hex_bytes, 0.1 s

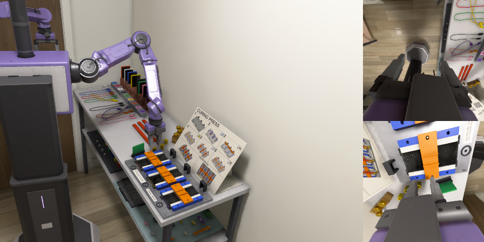R -65 844 1281, 1 100 0, -86 1 -52, 34. L -719 549 1672, 0 100 0, 95 0 32, 94. Base. Camera 923, 4 48 88, 100 -9 0

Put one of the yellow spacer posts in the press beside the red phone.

78F7B9877800800800A22800800800800800800000800800800
